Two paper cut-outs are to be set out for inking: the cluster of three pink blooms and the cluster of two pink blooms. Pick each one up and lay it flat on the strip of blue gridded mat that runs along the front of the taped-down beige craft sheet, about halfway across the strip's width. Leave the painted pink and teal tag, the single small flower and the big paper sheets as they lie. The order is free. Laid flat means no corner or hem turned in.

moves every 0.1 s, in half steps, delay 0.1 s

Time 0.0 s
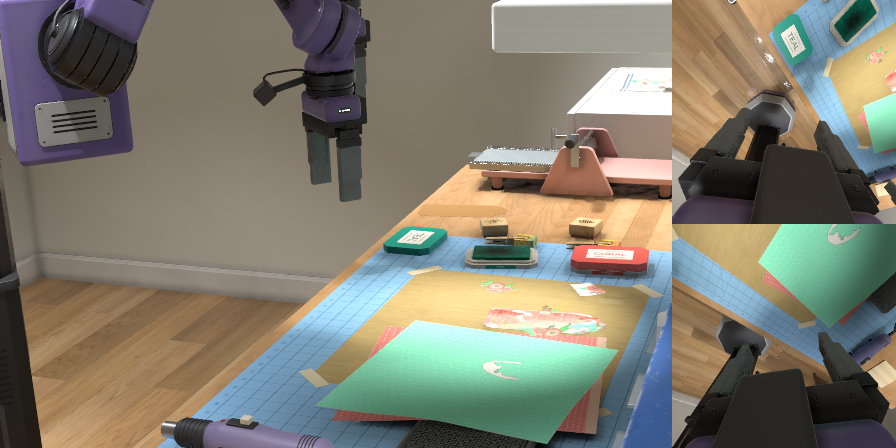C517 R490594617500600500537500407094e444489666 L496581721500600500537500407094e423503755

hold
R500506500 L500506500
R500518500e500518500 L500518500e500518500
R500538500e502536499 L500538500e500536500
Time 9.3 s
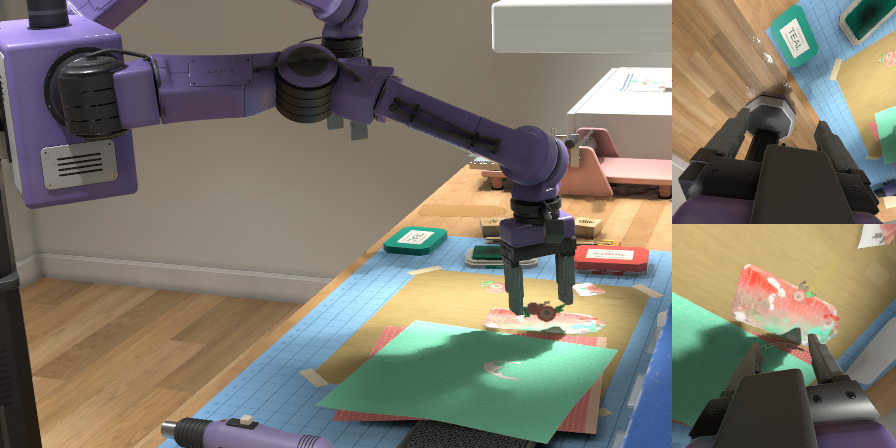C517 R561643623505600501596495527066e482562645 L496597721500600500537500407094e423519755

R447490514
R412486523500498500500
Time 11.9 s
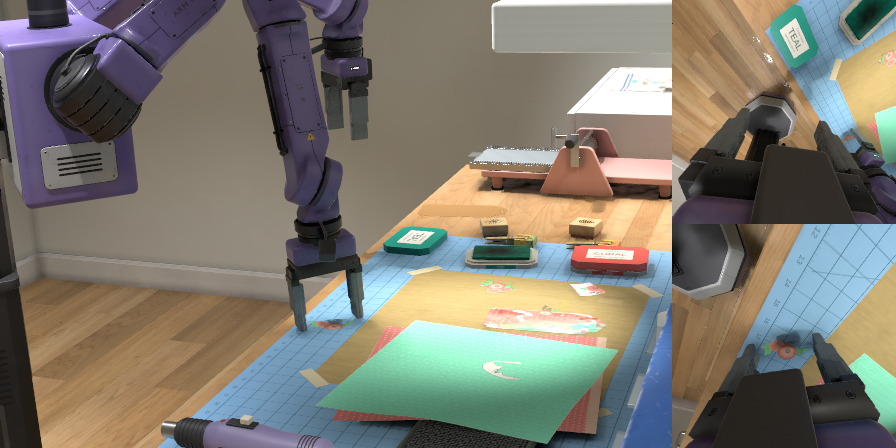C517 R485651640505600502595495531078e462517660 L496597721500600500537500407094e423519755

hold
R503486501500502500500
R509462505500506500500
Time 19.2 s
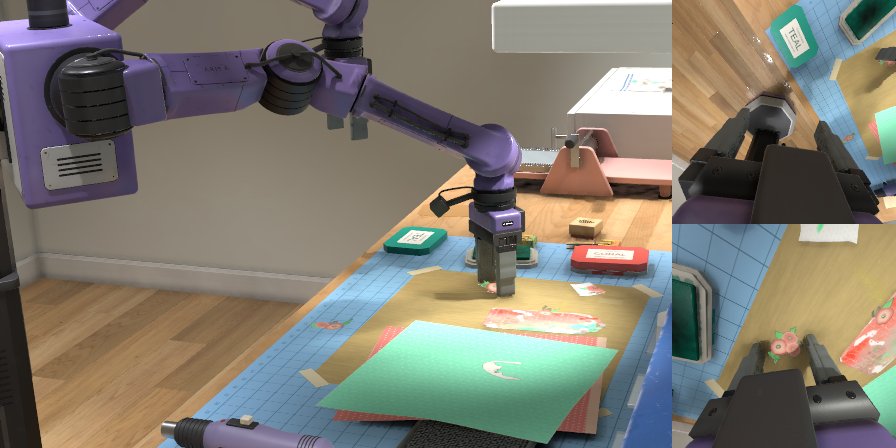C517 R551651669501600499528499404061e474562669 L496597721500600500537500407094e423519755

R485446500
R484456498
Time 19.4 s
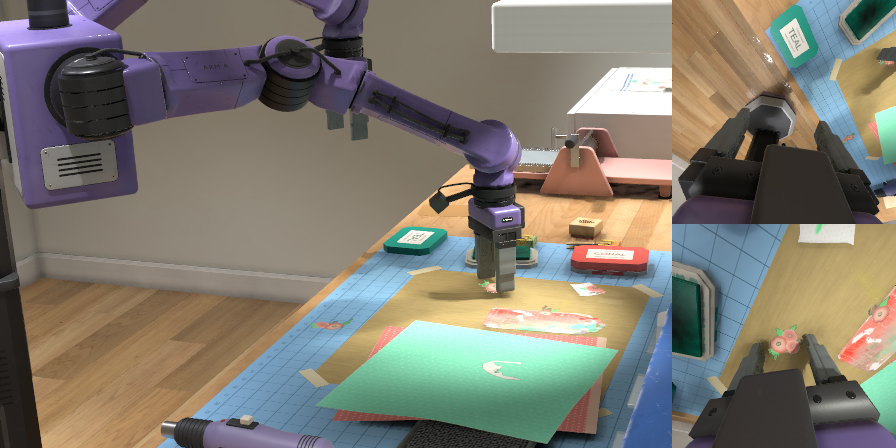C517 R551649669501600499529499404061e474561670 L496597721500600500537500407094e423519755

R489472500
hold
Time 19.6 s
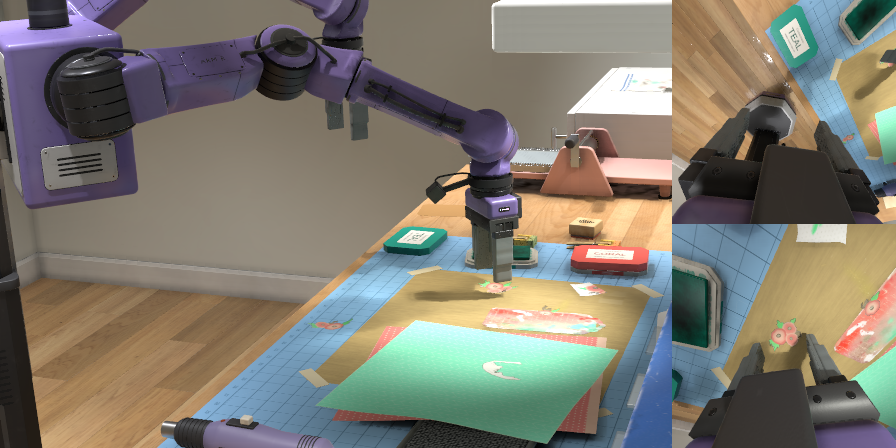C517 R550645669501600499529499404061e472557672 L496597721500600500537500407094e423519755

hold
hold
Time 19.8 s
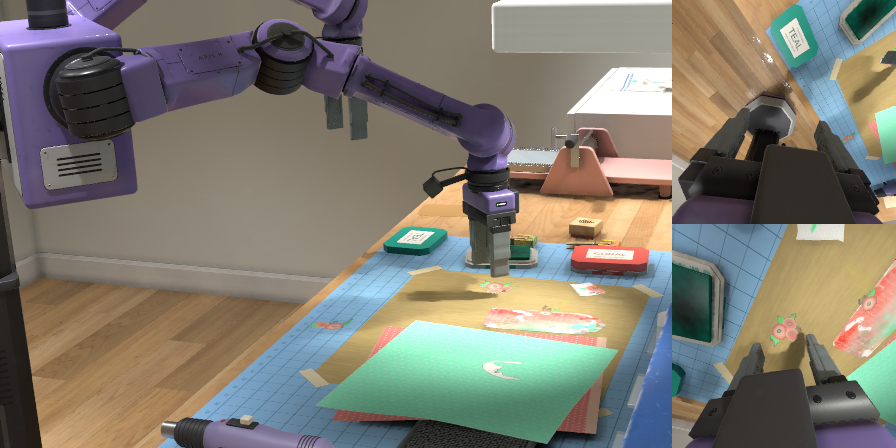C517 R549644669501600499528499404061e472556673 L496597721500600500537500407094e423519755

hold
R500500500500500500507
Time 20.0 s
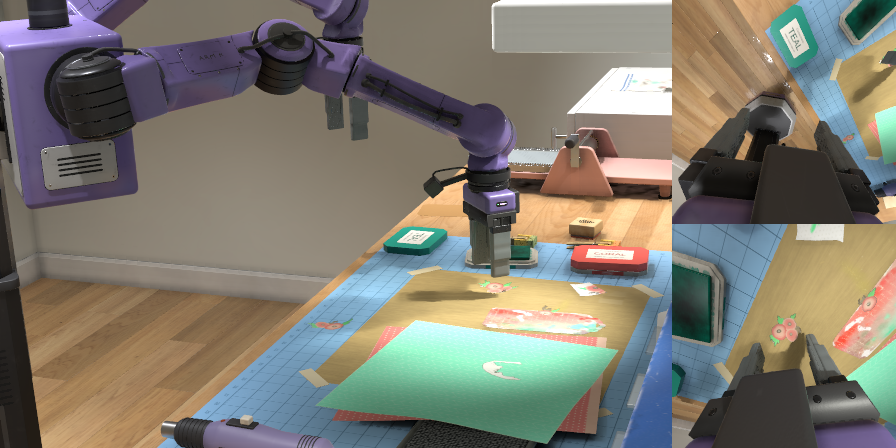C517 R550644669501600499528499404061e472556673 L496597721500600500537500407094e423519755

R502504499
R504508498
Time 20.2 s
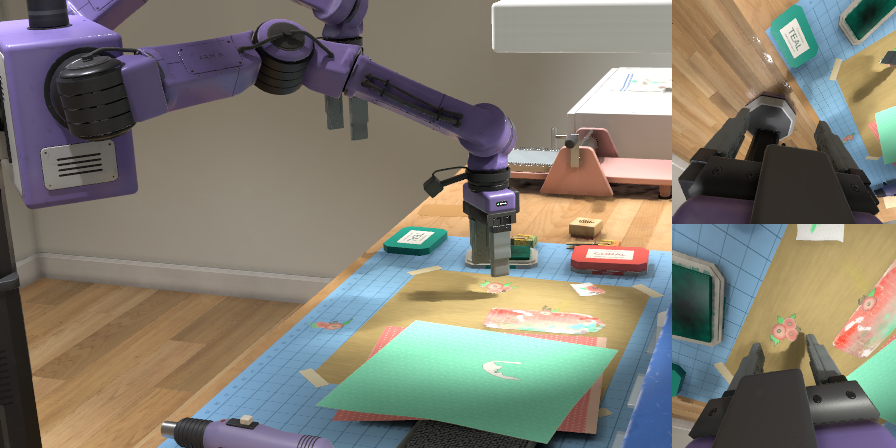C517 R549644669501600499528499404068e472556673 L496597721500600500537500407094e423519755

R506512499500502500500
R508514499
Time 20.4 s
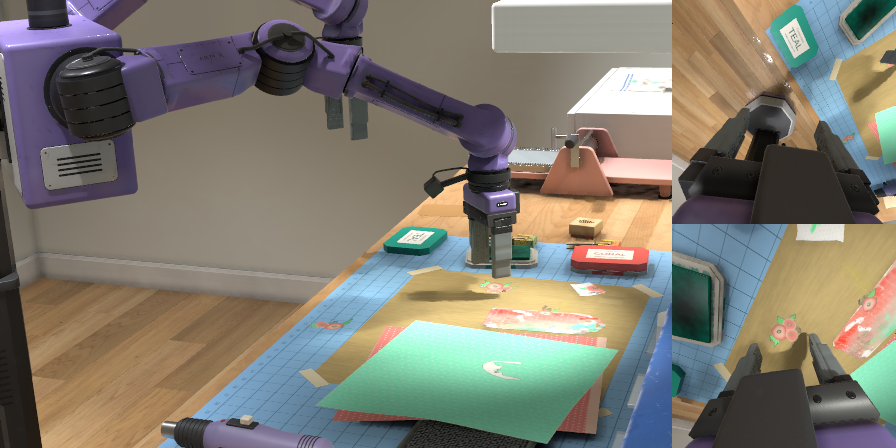C517 R550644668501600499528499404068e472556673 L496597721500600500537500407094e423519755

R508514499
R507514497500502500500
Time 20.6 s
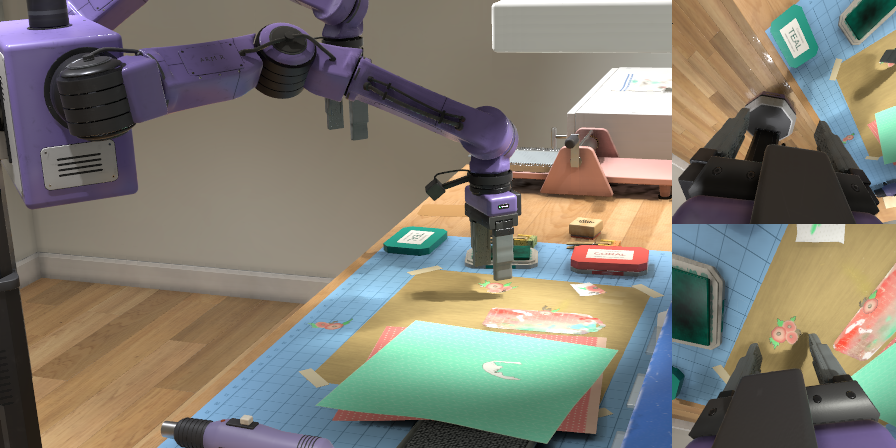C517 R550645668501600499528499404068e473557672 L496597721500600500537500407094e423519755

R508512499
R506514499500502500500
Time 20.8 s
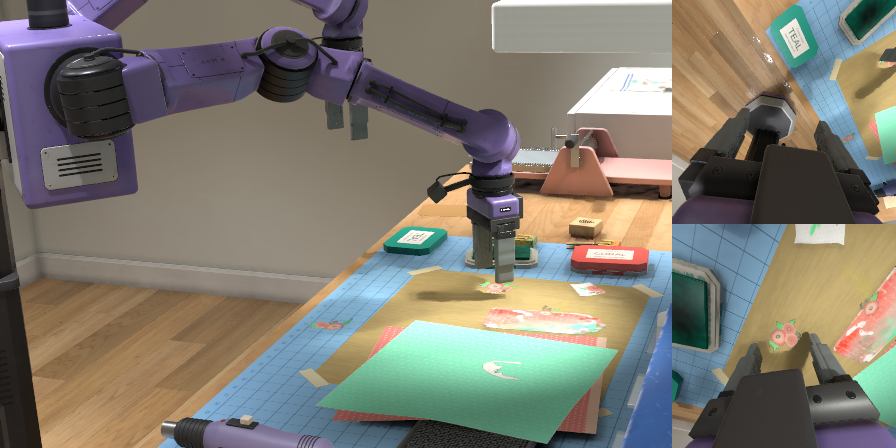C517 R551646668501600499527499404068e473559671 L496597721500600500537500407094e423519755

R506514499
R506514498
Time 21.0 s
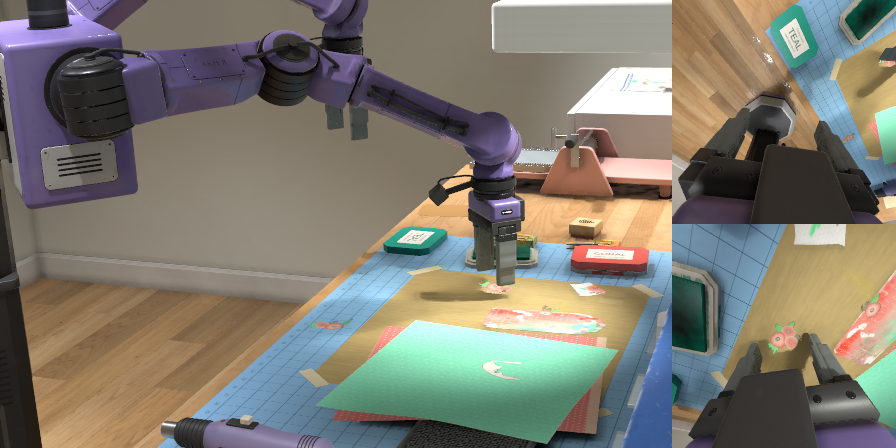C517 R551647668500600499527499404068e474560670 L496597721500600500537500407094e423519755

R504514498
R502516499
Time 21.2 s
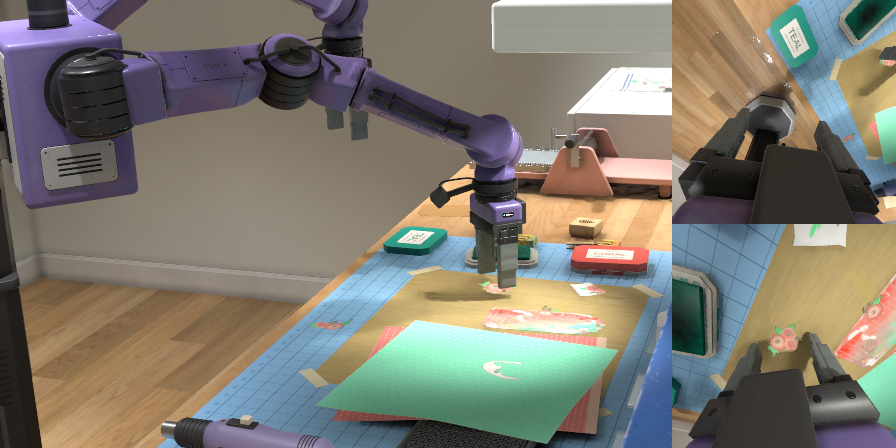C517 R552649668500600499527499404068e474562669 L496597721500600500537500407094e423519755

R502514499
R500512500
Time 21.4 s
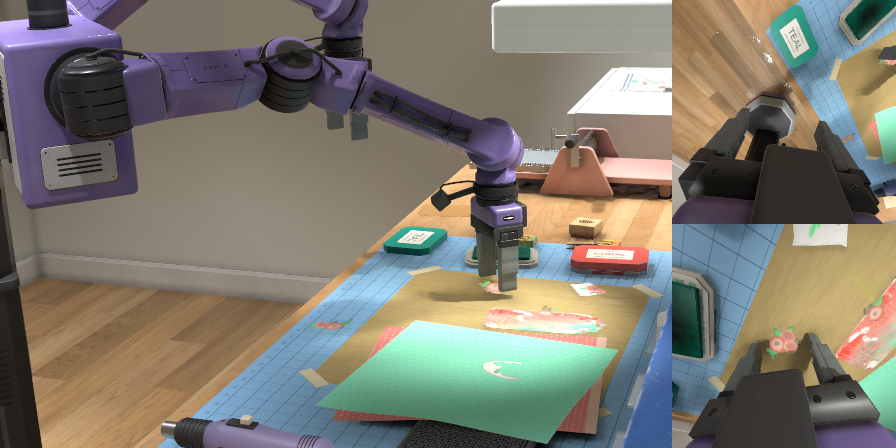C517 R552650668500600499527499404068e474562669 L496597721500600500537500407094e423519755

R500510500
R500508500
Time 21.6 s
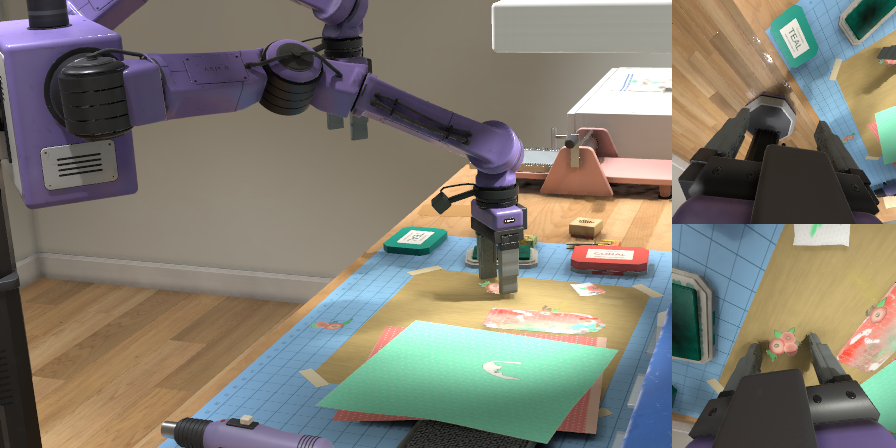C517 R552651668500600499527498404068e475563668 L496597721500600500537500407094e423519755

R500508500
R500508500
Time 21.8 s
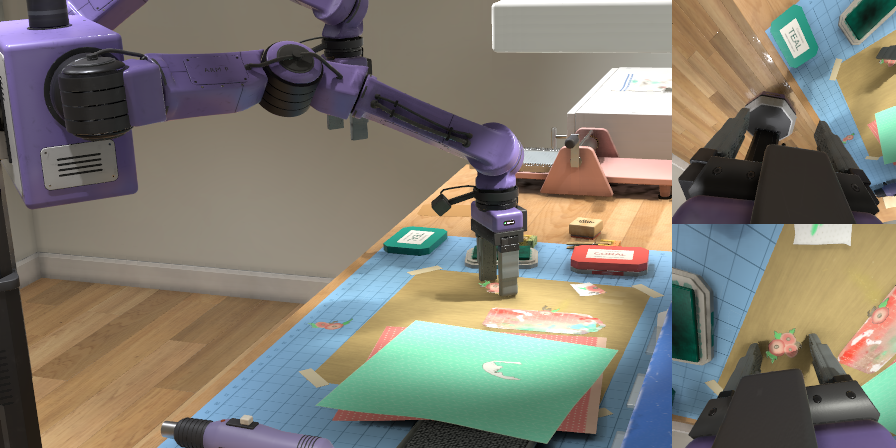C517 R552651668500600499527498404068e475564668 L496597721500600500537500407094e423519755

R500508500
R500500500
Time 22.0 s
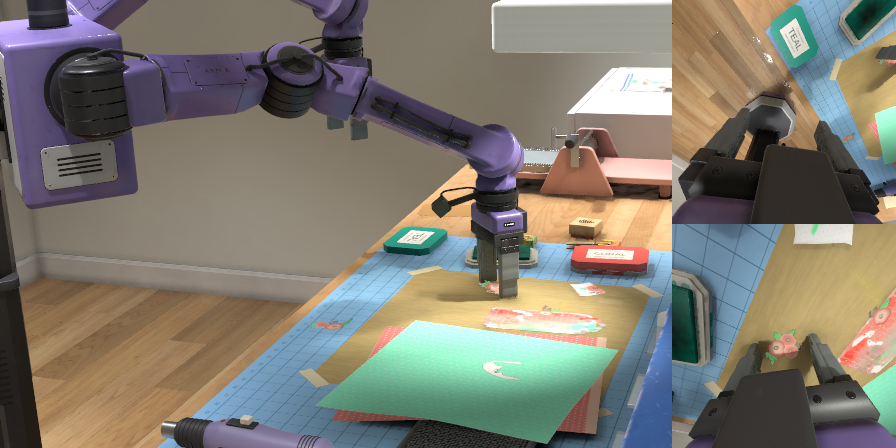C517 R552652668501600499527499404068e475564668 L496597721500600500537500407094e423519755

hold
hold
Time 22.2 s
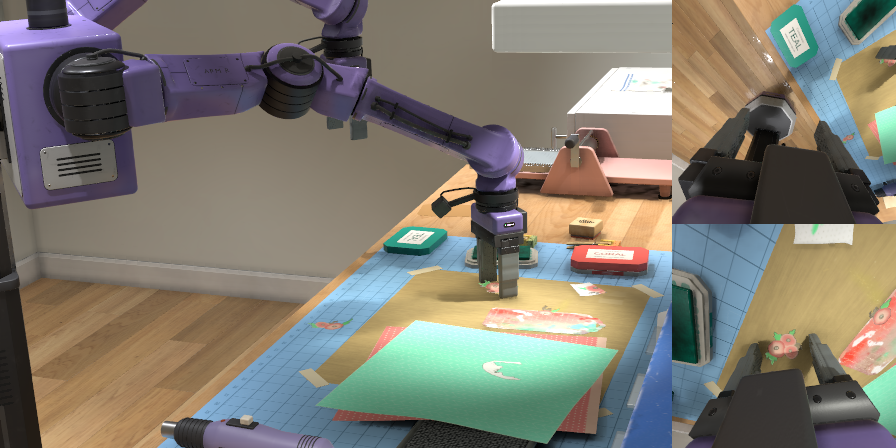C517 R552652668501600499527499404068e475564668 L496597721500600500537500407094e423519755

hold
hold
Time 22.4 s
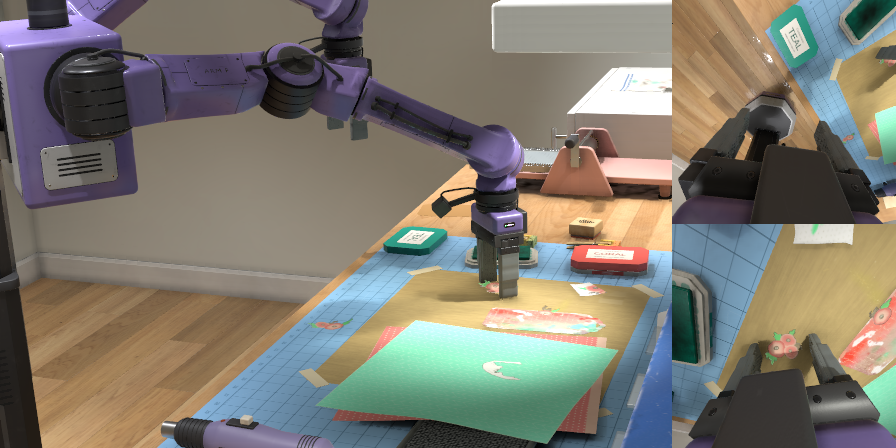C517 R552652668500600499527499404068e475564668 L496597721500600500537500407094e423519755

hold
hold
R500498500
R500496500
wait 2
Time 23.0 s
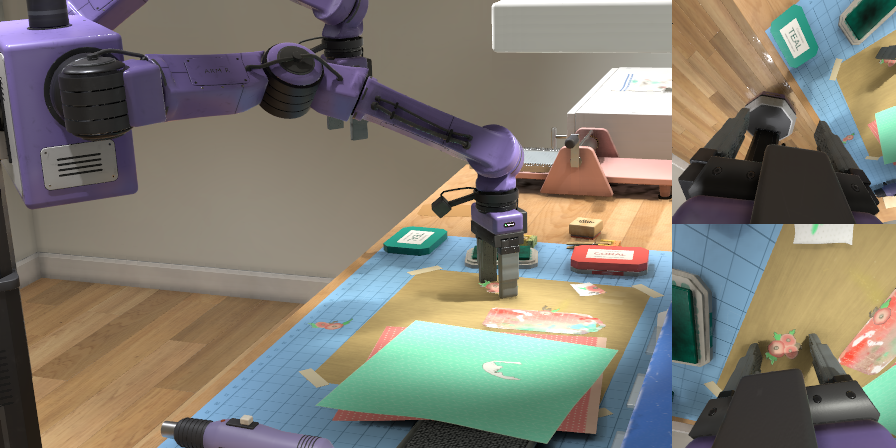C517 R552652668500600499527499404068e475564668 L496597721500600500537500407094e423519755

hold
hold
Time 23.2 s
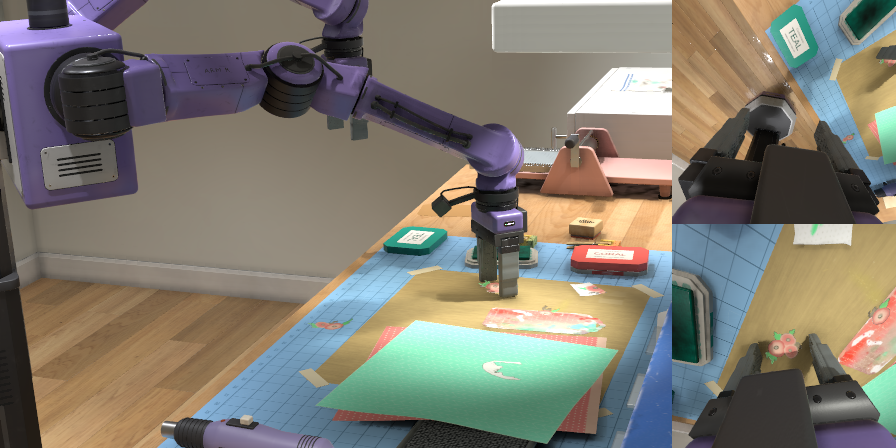C517 R552652668501600499527499404068e475564668 L496597721500600500537500407094e423519755

R498500501501500502485
hold
hold
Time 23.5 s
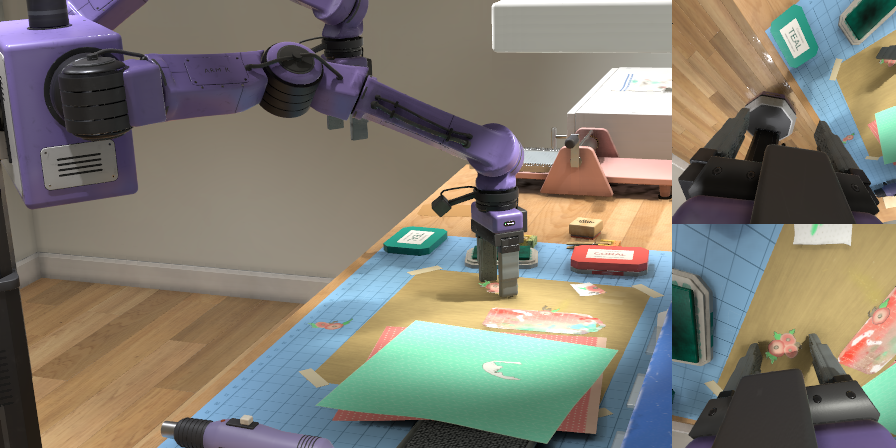C517 R552652668500600499527499404060e475564668 L496597721500600500537500407094e423519755

hold
hold
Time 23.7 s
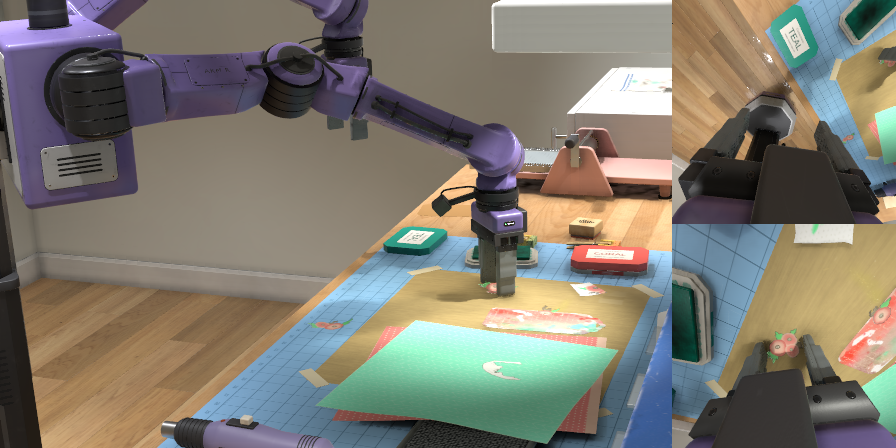C517 R552652668500600499527499404053e475564668 L496597721500600500537500407094e423519755

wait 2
R500490500
R498478501
R491460499
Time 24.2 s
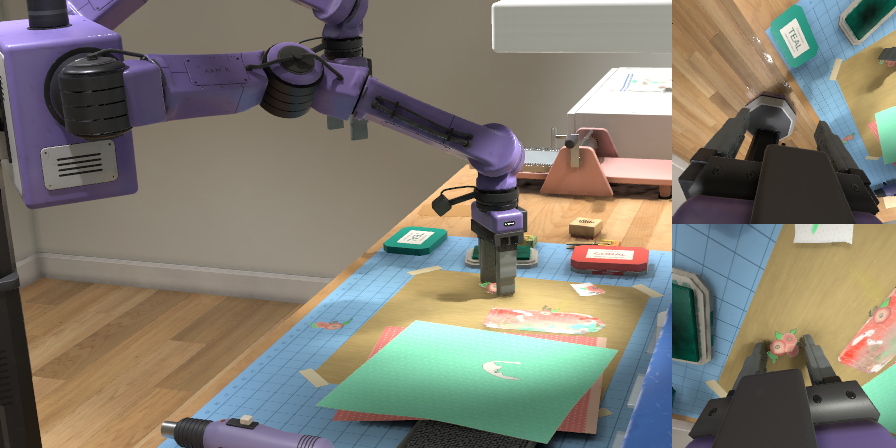C517 R552651668500600499527499404053e475564668 L496597721500600500537500407094e423519755

R485448500
R485456500
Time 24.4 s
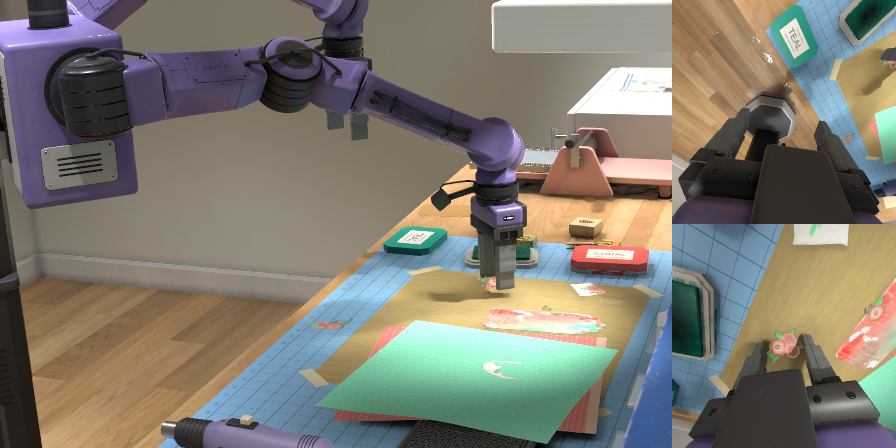C517 R551647668500600499527499404053e474560670 L496597721500600500537500407094e423519755

R489472500
hold
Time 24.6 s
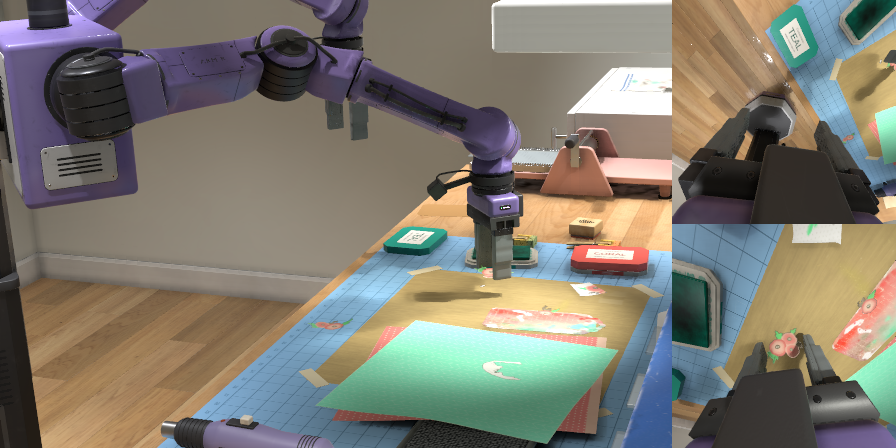C517 R550644668500600499527499404053e473558671 L496597721500600500537500407094e423519755

hold
hold
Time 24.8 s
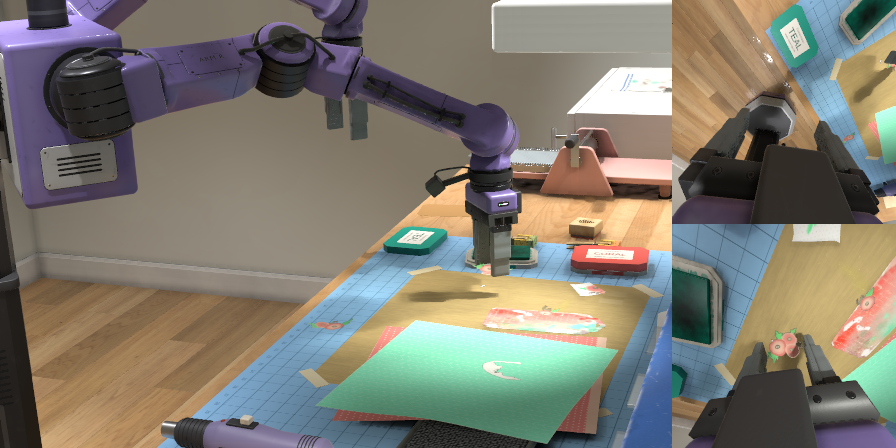C517 R550644668500600499527499404053e472557672 L496597721500600500537500407094e423519755

hold
hold
Re504494494
